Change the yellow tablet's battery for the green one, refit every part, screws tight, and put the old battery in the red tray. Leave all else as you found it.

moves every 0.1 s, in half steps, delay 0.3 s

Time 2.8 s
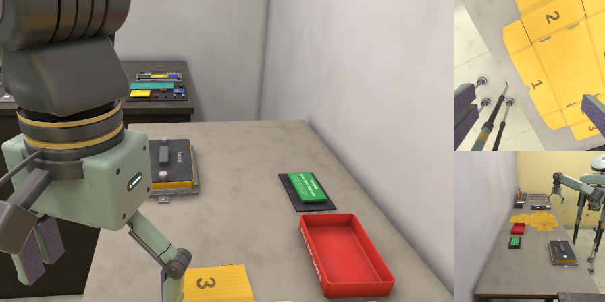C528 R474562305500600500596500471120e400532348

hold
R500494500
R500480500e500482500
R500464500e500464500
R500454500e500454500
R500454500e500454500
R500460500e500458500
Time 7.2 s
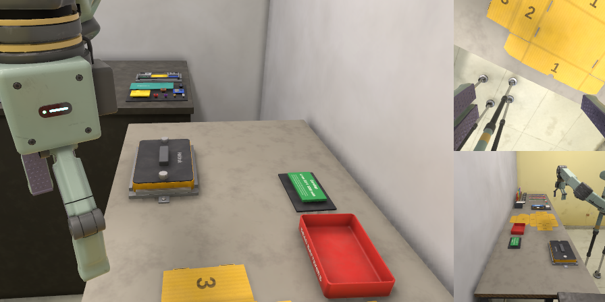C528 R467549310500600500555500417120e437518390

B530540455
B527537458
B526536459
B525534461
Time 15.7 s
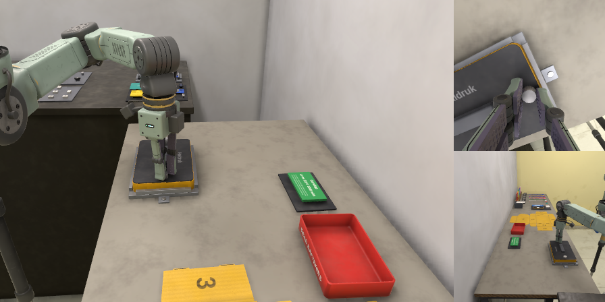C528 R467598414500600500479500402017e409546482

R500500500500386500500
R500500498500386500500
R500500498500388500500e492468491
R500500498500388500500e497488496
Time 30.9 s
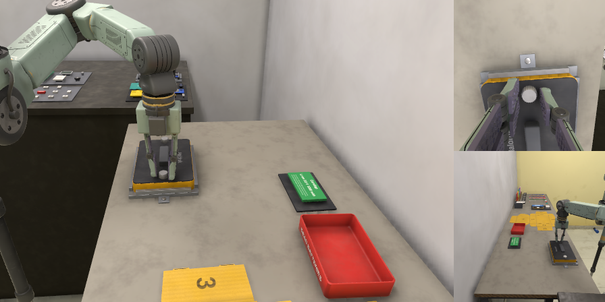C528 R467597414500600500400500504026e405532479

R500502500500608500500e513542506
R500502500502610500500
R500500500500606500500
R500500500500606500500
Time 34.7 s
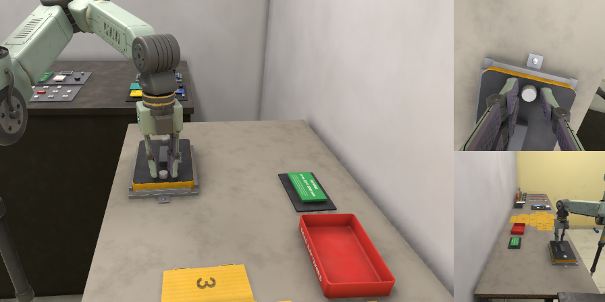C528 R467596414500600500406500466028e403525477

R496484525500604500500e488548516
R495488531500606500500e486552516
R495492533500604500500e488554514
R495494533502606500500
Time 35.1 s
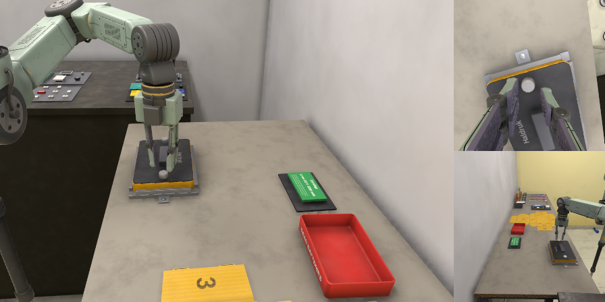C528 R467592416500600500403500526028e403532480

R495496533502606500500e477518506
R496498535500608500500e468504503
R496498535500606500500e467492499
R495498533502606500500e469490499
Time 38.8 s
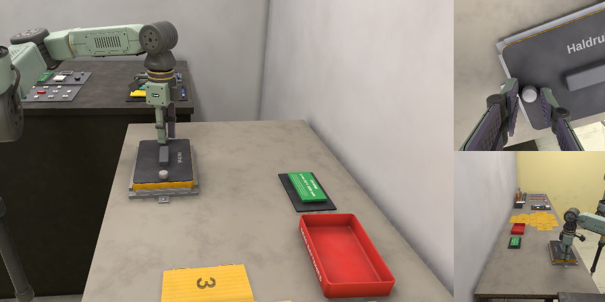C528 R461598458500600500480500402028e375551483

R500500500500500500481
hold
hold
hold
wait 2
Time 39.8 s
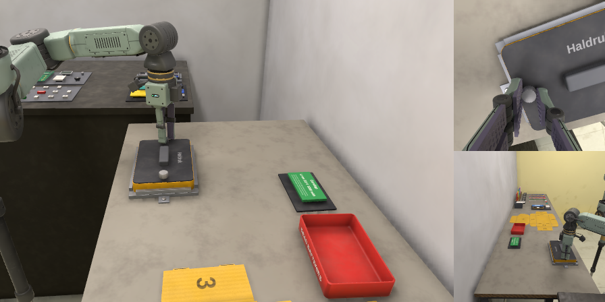C528 R461598458500600500480500402018e375552483

R500500500500410500500
R500500500500394500500
R500500500500386500500
R500500500500384500500
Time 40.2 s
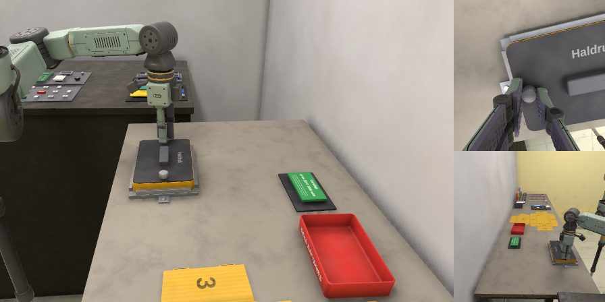C528 R461598458500600500500500400017e375550483

R500500500500382500500
R500500500500382500500
R500500500500384500500
R498500500500384500500
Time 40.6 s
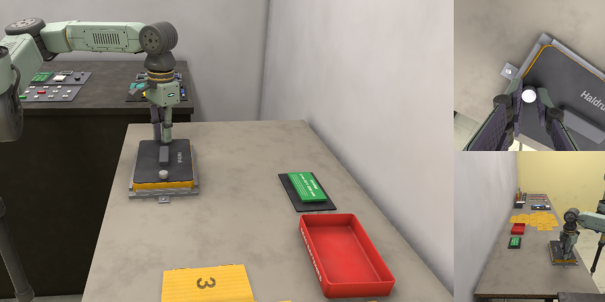C528 R461598458500600500573500431017e374544482

R498500500500382500500e494456487
R500500500500384500500
R500500500500384500500
R500500500500384500500e498494498
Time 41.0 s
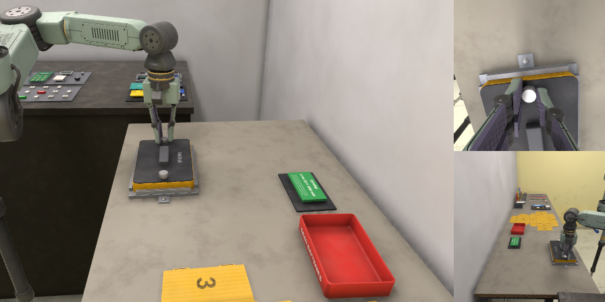C528 R461598458500600500599500512017e374537480

R500500498500384500500
R500500498500382500500e498506502
R500500498500384500500e498506502
R500500500500384500500e498500500
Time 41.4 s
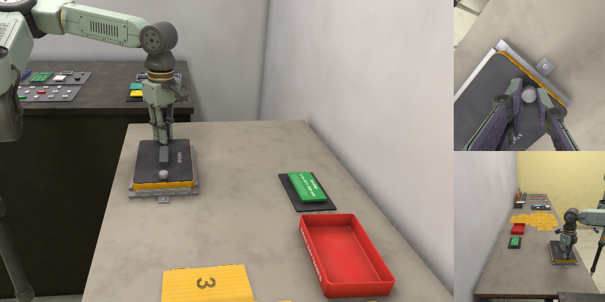C528 R461598458500600500556500583017e373530478

R500500500500382500500e500500500
R502500500500384500500e500492498
R502500500500382500500e500504502
R500500500500384500500e500496498
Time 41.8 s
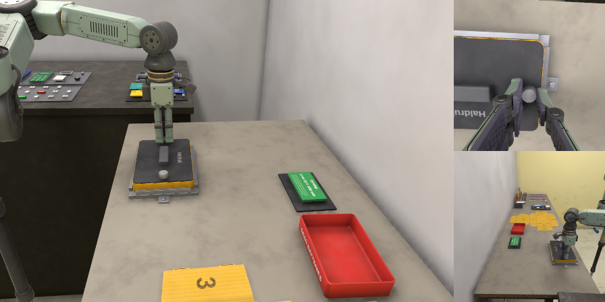C528 R461598458500600500471500596017e373530478

R500500500500382500500e498506502
R500500500500384500500e500502500
R500500500500382500500e500502500
R500500500500384500500e500502500
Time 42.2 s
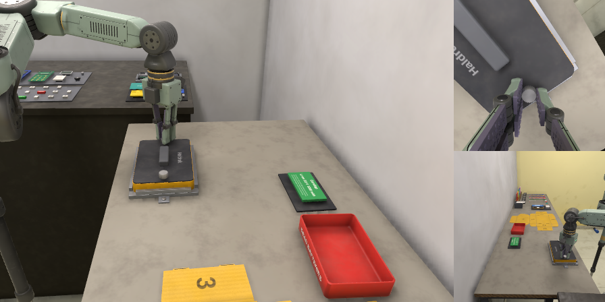C528 R461598458500600500409500540017e373530478

R500500500500386500500
R500500500500398500500e502472489
R500500500500426500500
R500500500500464500500
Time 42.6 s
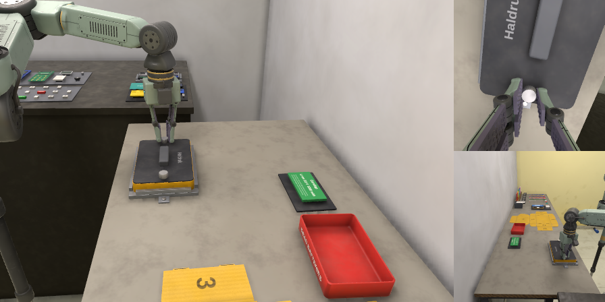C528 R461598458500600500410500456017e373531478

hold
hold
R500500500500540500510
R500500500500580500509
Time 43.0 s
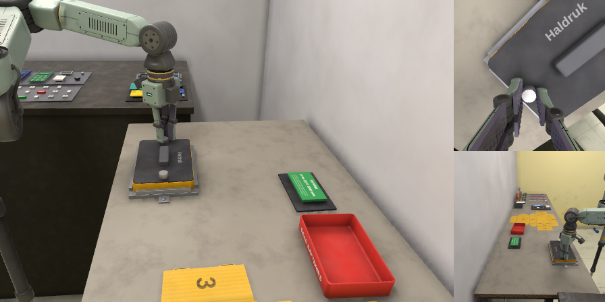C528 R461598457500600500445500416017e373526476

R500500500500600500500
R500500500500612500500
R500500500500614500500e504542513
R502500502502616500500
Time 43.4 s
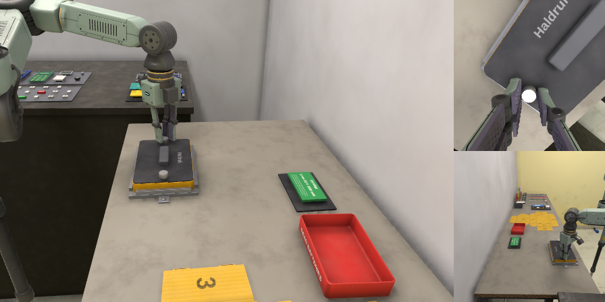C528 R461598457500600500425500434023e373529477

R500500500502618500500
R500500500500618500500
R500500500500618500500
R500502500500616500500e508540509
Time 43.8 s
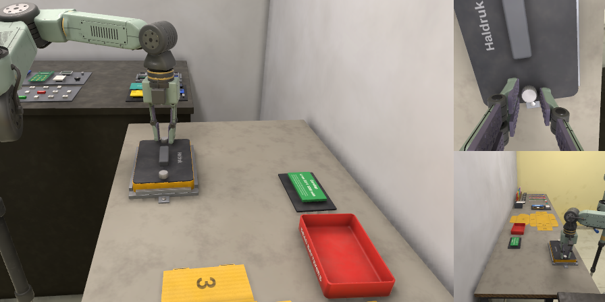C528 R461598458500600500401500512026e373537480

R500500500500616500500
R500500500500618500500
R500500500502616500500
R500500500502616500500e502502500
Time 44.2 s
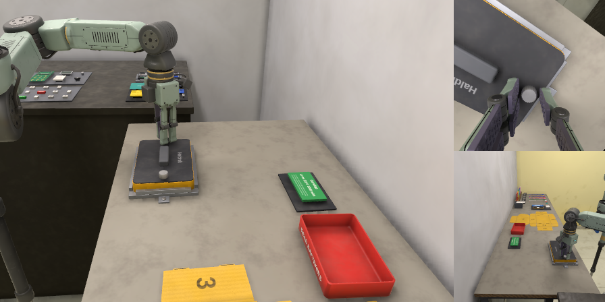C528 R461598458500600500445500584026e374545482

R500500500500616500500e500490498
R500500500500614500500
R500500500500616500500
R500502500500616500500e500490498
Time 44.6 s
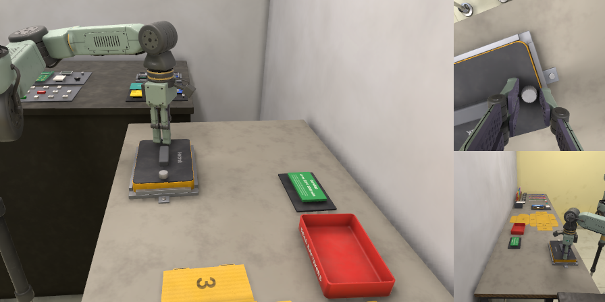C528 R461598458500600500530500595026e375549483

R500500500500616500500
R500498500502618500500
R502500500500618500500e502496500
R500502500500616500500e502488498
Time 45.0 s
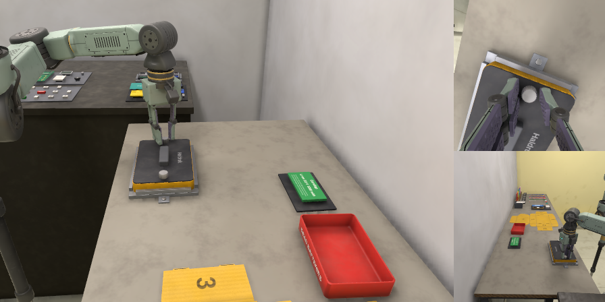C528 R461598458500600500592500540026e375550483

R498500500500618500500
R500500500500616500500e500512502
R502500500500618500500e500488498
R500500500502614500500
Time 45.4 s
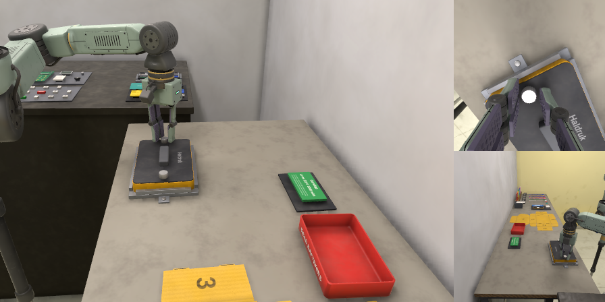C528 R461598458500600500590500456026e375549483

R498500500502604500500
R500500500500586500489
R502500500500518500500
R500500500500444500500
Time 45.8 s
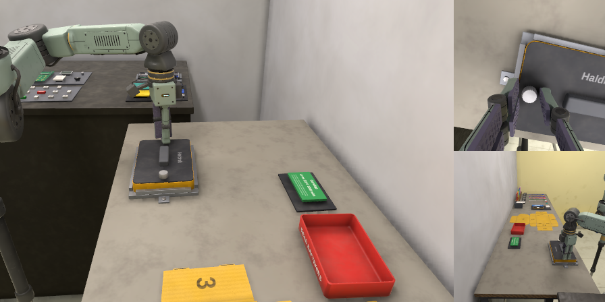C528 R461598458500600500525500403026e375549483

R498500500500402500500
R500500500500388500500
R500500500498384500500e495460493
R500500500498382500496
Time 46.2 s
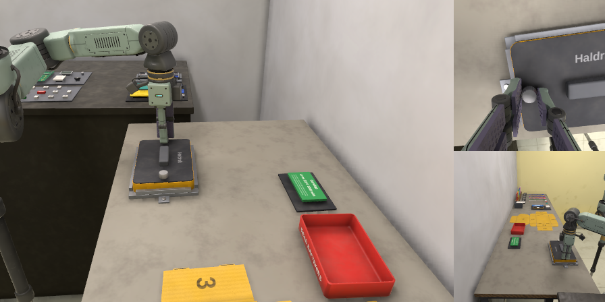C528 R461598458501600500509500400018e375551483

R500500500500382500500
R500500500500384500500
R500500498500382500500
R500500498500384500500
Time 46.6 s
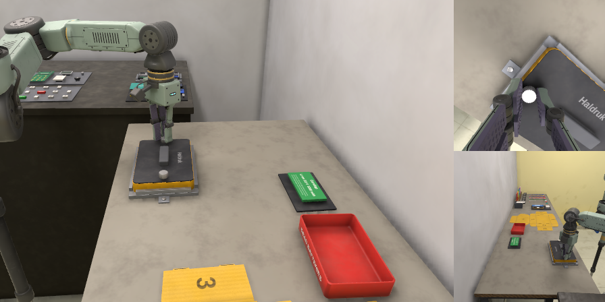C528 R461598458500600500581500441018e374543481

R500500498500382500500
R500500500498384500500
R500500500498382500500
R500500500500384500500e500492498
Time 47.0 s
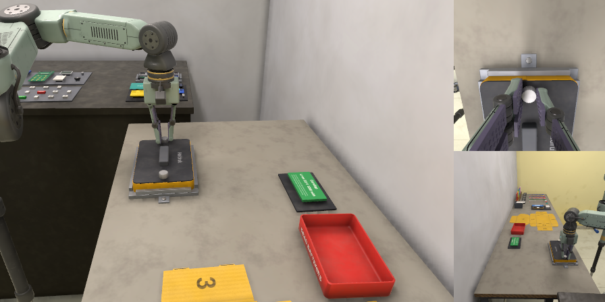C528 R461598458500600500597500524017e373536480

R500500498500384500500
R500500498500382500500e500508502
R500500500500384500500e500502500
R500500500500384500500e500506502
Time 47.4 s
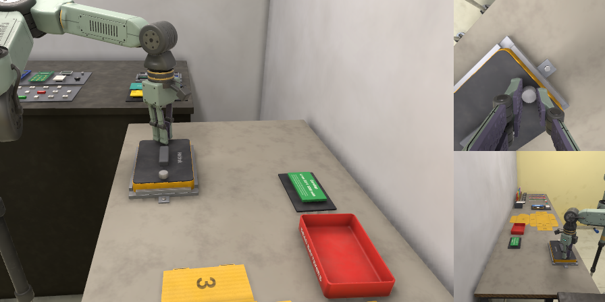C528 R461598458500600500546500589017e373530478

R500500500500384500500e500504502
R500500500500382500500e500498500
R500500500500384500500e500500500
R500500500500382500500e500494498
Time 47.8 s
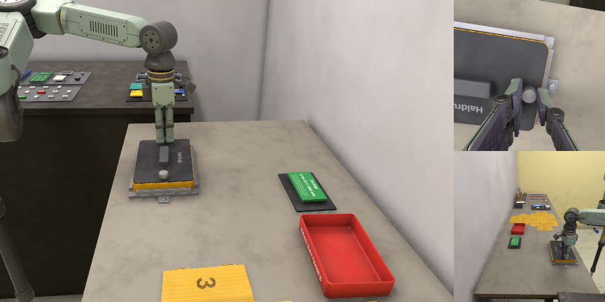C528 R461598458500600500462500592017e373530478

R500500500500382500500e498506502
R500500500500380500500e498498500
R500500500500384500500e498502500
R500500500500386500500e500502500
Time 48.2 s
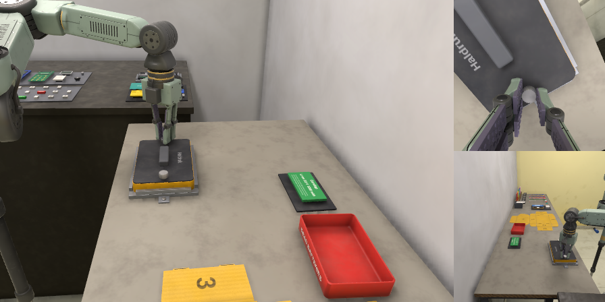C528 R461598458500600500405500531017e373530478

R500500500500394500500
R500500500500406500500
R500500502500446500500
R500500502500480500500
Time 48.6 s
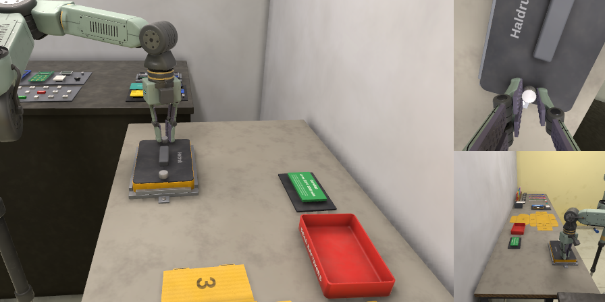C528 R461597457500600500415500448017e373530478

hold
hold
R500500500502538500510
R500500500502578500508e500532512
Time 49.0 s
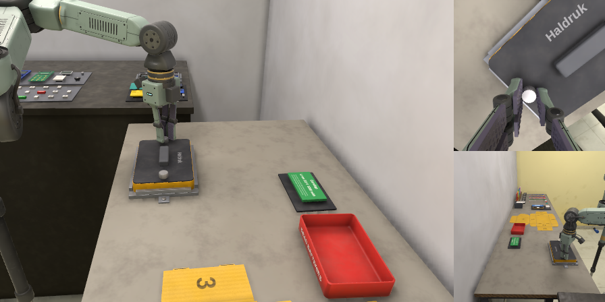C528 R461597457500600500446500416017e373526476

R500500500500602500500
R500500500500612500500
R500500500500616500500
R500500500500614500500
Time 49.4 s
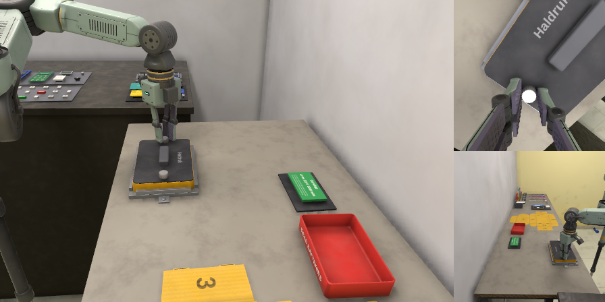C528 R461597458500600500425500434023e373529477

R502500500500616500500e506540511
R502500500502618500500
R500500500502620500500
R498500500500618502500
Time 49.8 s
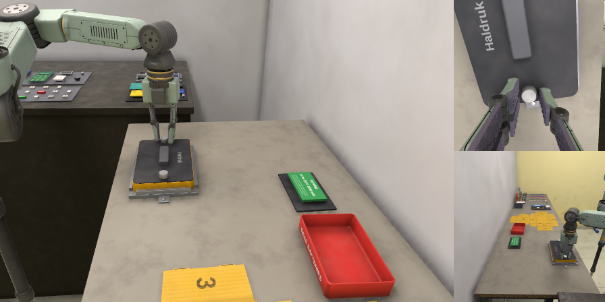C528 R461597458500600500401500512026e373537480

R500500500500618502500
R500502500500616500500
R500500500500616500500
R500500500500618500500e500500500
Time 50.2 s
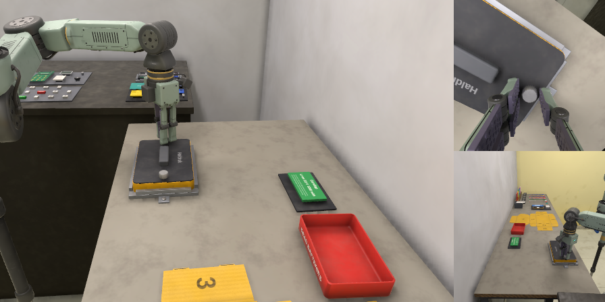C528 R461597458500600500446500584026e374545482

R500500500500614500500
R500500500500618500500
R502500500500618500500e500496500
R500500500500618500500e498486498
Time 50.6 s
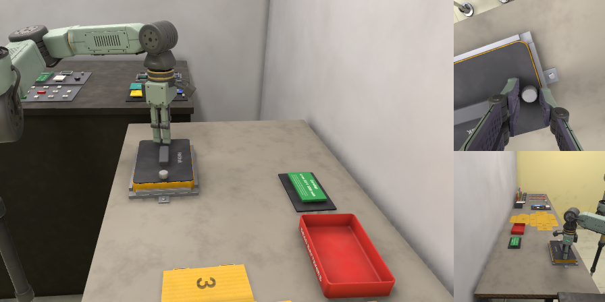C528 R461597458500600500528500596026e375549482

R498500500500616500500
R500500500500616500500e500512502
R502502500500616500500e500488498
R500500500500618500500
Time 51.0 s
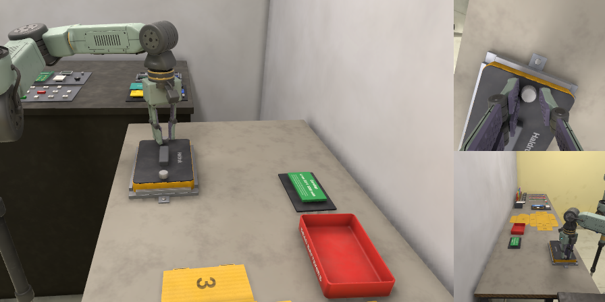C528 R461597458500600500592500539026e375548483

R498498500500616500500
R500500500500616500500e500492498
R502500500500618500500
R500500500502612500500e502508502
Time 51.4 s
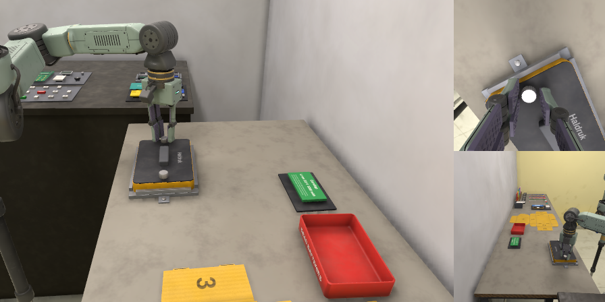C528 R461597458500600500590500455026e375549483

R500500500500606500500
R500500500500588500489
R500500500500516500500
R500500500500444500500
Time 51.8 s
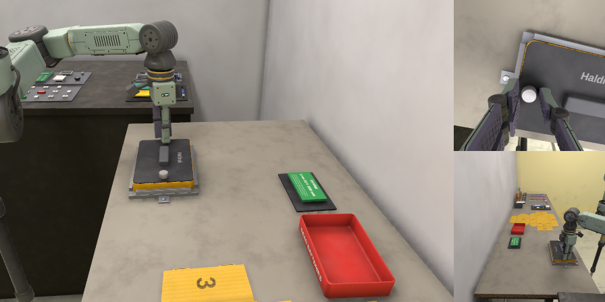C528 R461597458500600500526500403026e375550483

R500500500500402500500
R500500500500390500500
R500500500500384500500
R500500500500384500500
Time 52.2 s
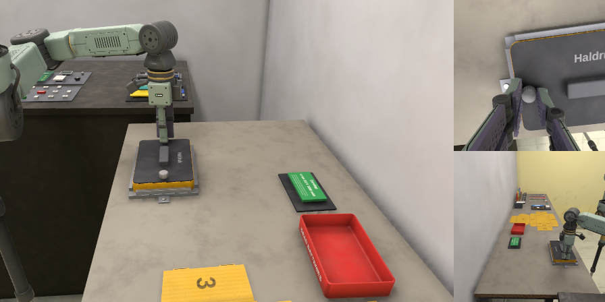C528 R461597458500600500509500400018e375551483

R500500500500384500500
R500500500500384500500e494460491
R500500498500382500500
R500500498500382500500
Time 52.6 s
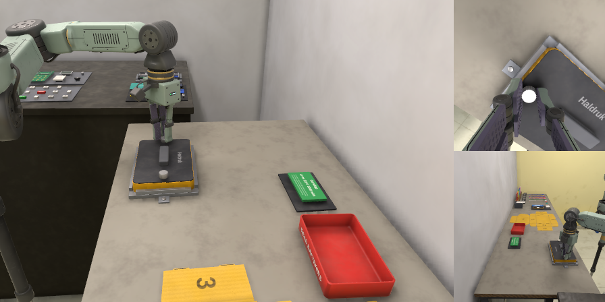C528 R461597458500600500581500441018e374545482

R500500498498384500500
R500500500498382500500
R500500500500384500500
R500500500500384500500e499484494
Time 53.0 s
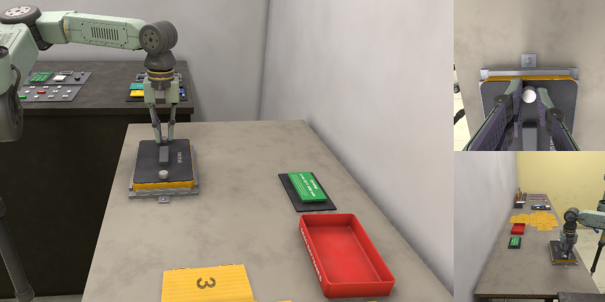C528 R461597458500600501597500523018e373537480

R500500498500382500500e500494498
R500500498500384500500e500504502
R500500500500384500500e500506502
R502500500500384500500e500500500
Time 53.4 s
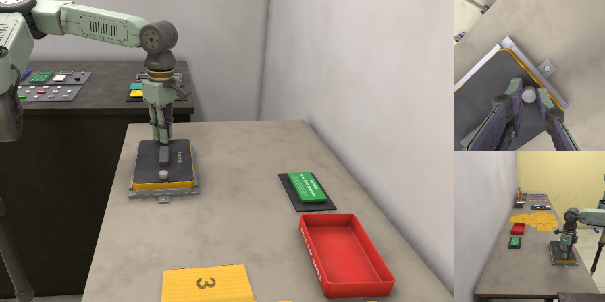C528 R461597458500600500545500589018e373531478

R502500500500384500500e500504502
R502500500500382500500
R500500500500382500500e498502500
R500500500500382500500e498502500
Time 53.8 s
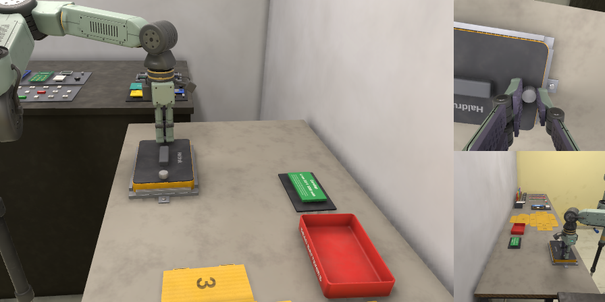C528 R461597458500600500462500592018e373531478

R500500500500384500500e498506502
R500500500500382500500e498500500
R500500500500382500500e499488496
R500500500500384500500e500496498
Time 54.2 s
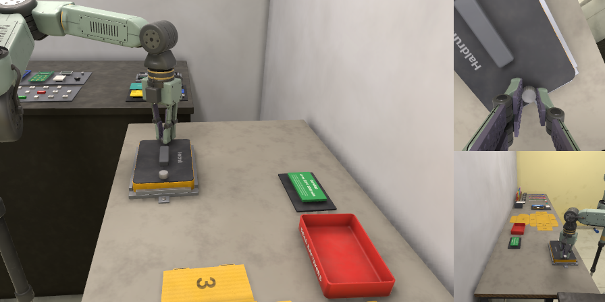C528 R461597458500600500405500531018e373531478

R500500500500392500500e500498498
R500500500500406500500
R498500500500444500500
hold
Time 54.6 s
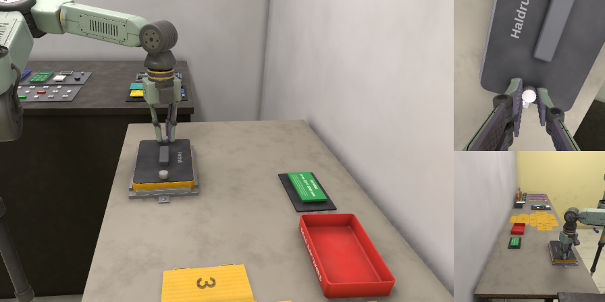C528 R461597457500600500415500448018e373530478

hold
hold
R500500500500538500510
R500500500500578500508
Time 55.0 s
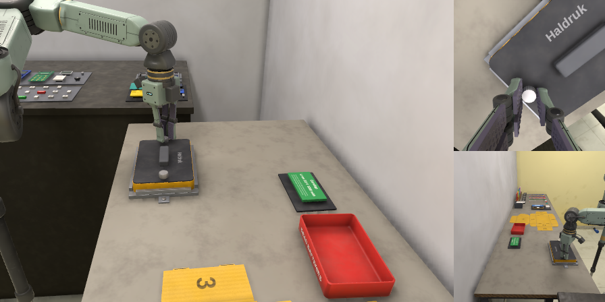C528 R461597457501600500446500416018e373527476

R500500502502604500500
R500500502502610500500e504540513
R502500500500616500500
R500502500500620502500
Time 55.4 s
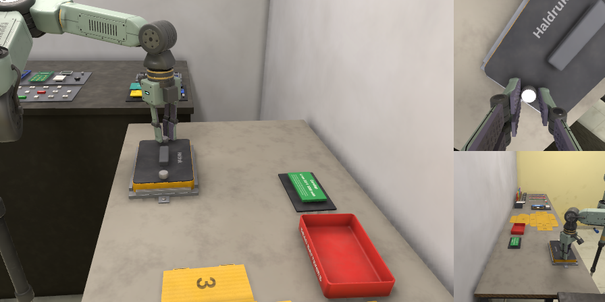C528 R461597457500600499424500435026e373530478

R500500500500616500500
R500500498500616500500e506538509
R500500500500616500500
R500500500500618500500
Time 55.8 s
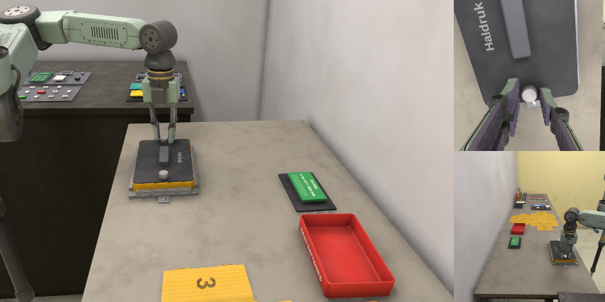C528 R461597458500600500401500514026e373538480

R500500500502608500500
R500500500502586500489
R502500500500518500500
R500500500500444500500
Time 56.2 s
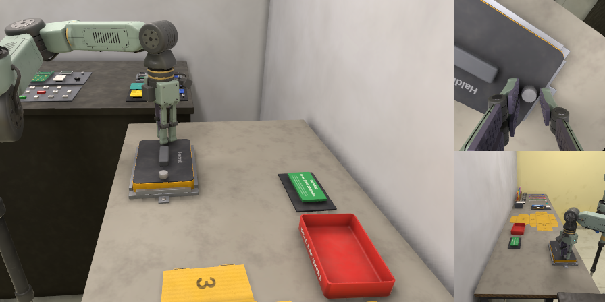C528 R461597458500600500446500584026e374546482

R500500500500402500500e497480496
R500500500500388500500
R500500500500386500500
R500500498500384500496
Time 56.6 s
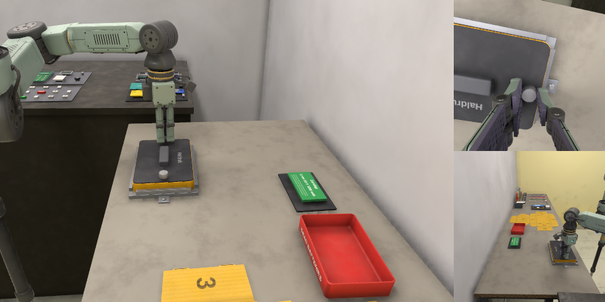C528 R461597458500600500460500592018e375547482

R500500500500380500500
R500500500500380500500
R500500500500382500500
R500500500500384498500e496466488
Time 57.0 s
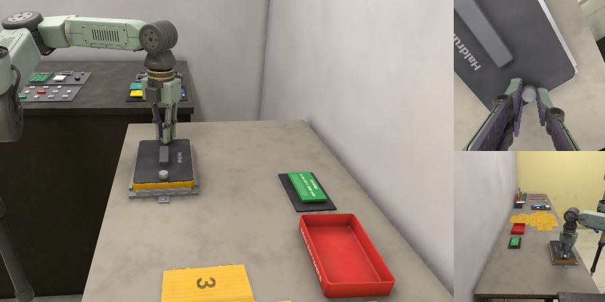C528 R461597458500600500405500532018e374540481

R502498500500392500500
R500498500500408500500
R500498500500444500500
hold
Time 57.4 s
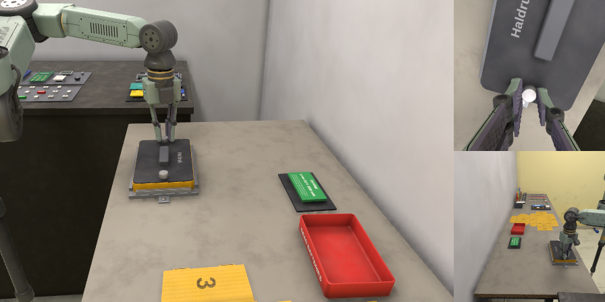C528 R461597458500600500415500447018e373532478

hold
hold
R500500500500500500510
R500502500
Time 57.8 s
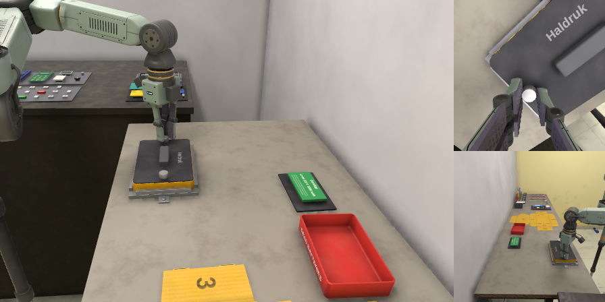C528 R461597458500600500446500416018e373527477

hold
hold
hold
hold
